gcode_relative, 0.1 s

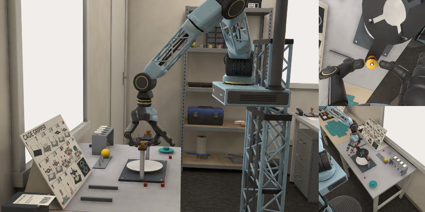R 537 330 157, 1 -1 -100, -96 -28 -1, 37, tips 0 -31 158, 30 125 157, 0 29 160, -30 124 158. Base. Camera 515 1873 574, -3 -99 -15, -100 2 3

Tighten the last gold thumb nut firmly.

G91 G1 X-0.4 Y-0.2 Z0.2 A0.0 B0.0 C9.3 S36.7
